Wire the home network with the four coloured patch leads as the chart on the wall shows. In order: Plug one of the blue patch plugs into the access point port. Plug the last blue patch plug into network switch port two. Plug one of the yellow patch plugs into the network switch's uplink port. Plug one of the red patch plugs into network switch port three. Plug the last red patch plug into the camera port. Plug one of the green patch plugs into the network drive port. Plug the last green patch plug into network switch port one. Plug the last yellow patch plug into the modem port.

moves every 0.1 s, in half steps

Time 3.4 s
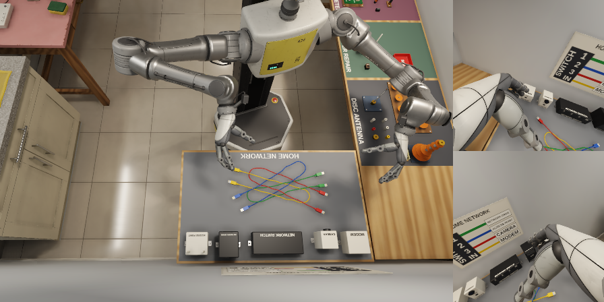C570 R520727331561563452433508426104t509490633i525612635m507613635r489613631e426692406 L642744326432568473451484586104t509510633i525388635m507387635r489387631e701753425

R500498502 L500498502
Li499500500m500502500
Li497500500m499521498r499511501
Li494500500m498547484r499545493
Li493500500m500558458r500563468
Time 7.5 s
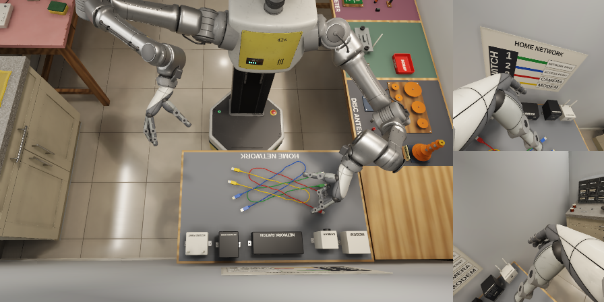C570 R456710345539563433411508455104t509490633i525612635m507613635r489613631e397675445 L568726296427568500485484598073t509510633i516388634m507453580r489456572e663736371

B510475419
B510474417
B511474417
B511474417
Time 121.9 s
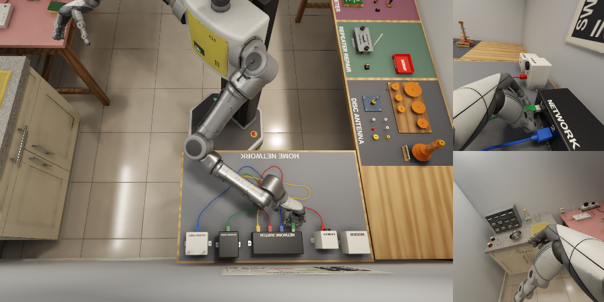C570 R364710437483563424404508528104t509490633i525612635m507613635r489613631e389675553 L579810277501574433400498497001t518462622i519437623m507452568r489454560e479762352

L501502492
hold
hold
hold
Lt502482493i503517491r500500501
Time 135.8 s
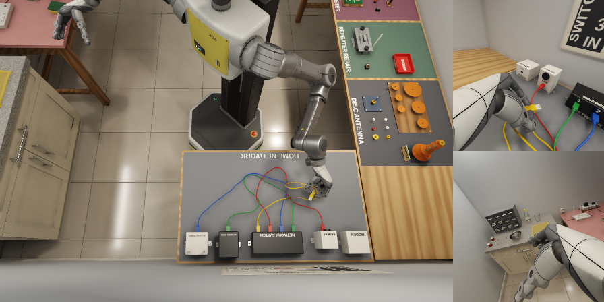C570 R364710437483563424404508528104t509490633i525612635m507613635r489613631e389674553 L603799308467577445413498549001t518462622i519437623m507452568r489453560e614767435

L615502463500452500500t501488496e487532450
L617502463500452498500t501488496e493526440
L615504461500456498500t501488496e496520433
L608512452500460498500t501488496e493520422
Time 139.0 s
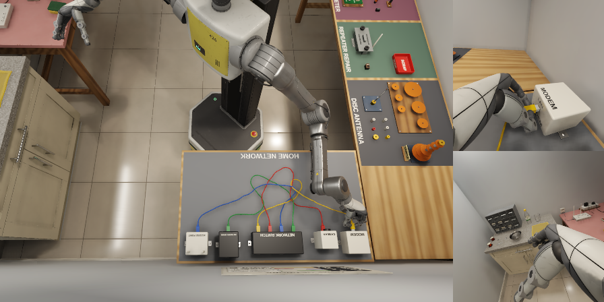C570 R364710437483563424404508528104t509490633i525612635m507613635r489613631e389674553 L644810276500576435400499499001t518462622i519437623m507452568r489453560e607777396

Lt501488496
Lt501488496
L500500498t501485494i503514493
L499500496t502477489i504521487m500500501r500500501
Lt503472487i505525484
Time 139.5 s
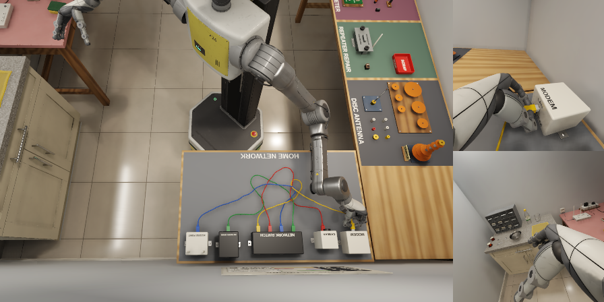C570 R364710437483563424404508528104t509490633i525612635m507613635r489613631e389674553 L644810276500576435400499499001t518462622i520437623m507452568r489453560e607777396

L499500492t503472487
L500502488t503473487i504525484m500500499
L500502486t503472487r500500499
L498502486t503472486
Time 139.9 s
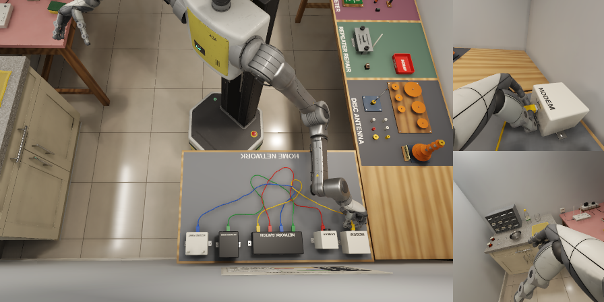C570 R364710437483563424404508528104t509490633i525612635m507613635r489613631e389674553 L644810275500576435400499499001t518462622i519438623m507452568r489453560e607777395

L499502482t503472486
L499504480t503472486
L499504480t503472487e503494482
L500504484t503472487
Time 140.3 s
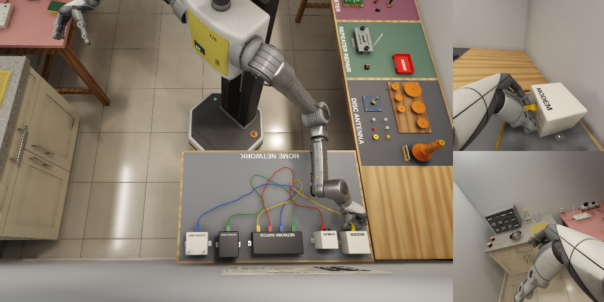C570 R364710437483563424404508528104t509490633i525612635m507613635r489613631e389674553 L644810274500576435400499499001t518462622i519438623m507452568r489453560e607777393

L500504484t503472487
Lt503472487
Lt503472487
Lt503472487
Lt503472487
L499502492t503472487
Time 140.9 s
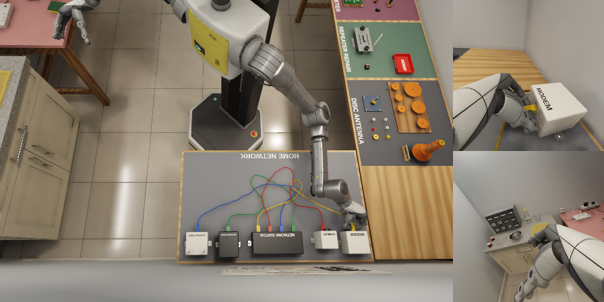C570 R364710437483563424404508528104t509490633i525612635m507613635r489613631e389674553 L644810274500576435400499499001t518462622i519438623m507452568r489453560e607777393

L500500500t503472487
L499500506t503472487
L499498508t503472487
Lt503473487
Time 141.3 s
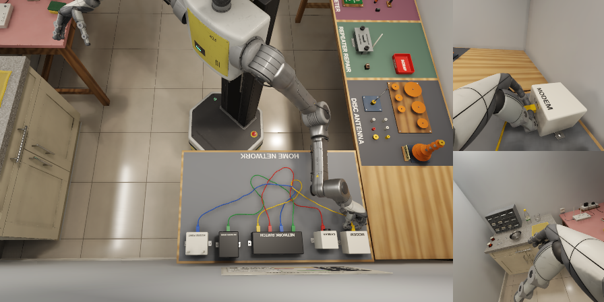C570 R364710436483563424404508528104t509490633i525612635m507613635r489613631e389674553 L644810274500576435400499499001t518461622i519437623m507452568r489453560e607777394

Lt503473486i505526483
Lt503473486
Lt503473486
Lt503473486
Lt503473486
L501500496t503473486
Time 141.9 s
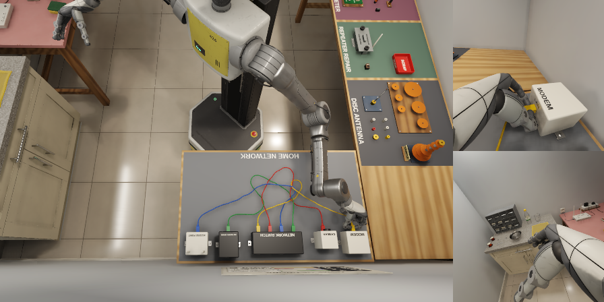C570 R364710436483563424404508528104t509490633i525612635m507613635r489613631e389674553 L644810274500576435400499499001t518461622i519437623m507452568r489453560e607777394

L500502488t502479490i503520488
L500500488t501492498i501507497
L501500490500500500500t500500501i499500500
L503500496t500501500i499499500
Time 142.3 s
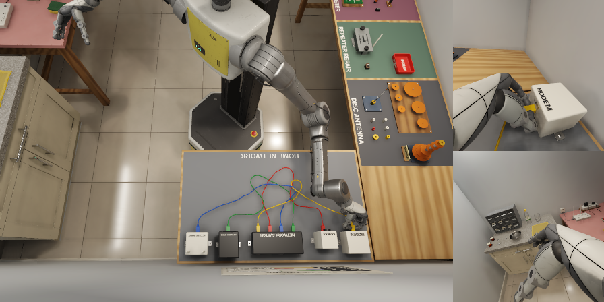C570 R364710437483563424404508528104t509490633i525612635m507613635r489613631e389674553 L644810274500576435400499499002t517463623i519437623m507452568r489453560e607777393

L502500500i500499500
Lt500501500i500499500
L502498502t500502500i500497500
Lt500503500
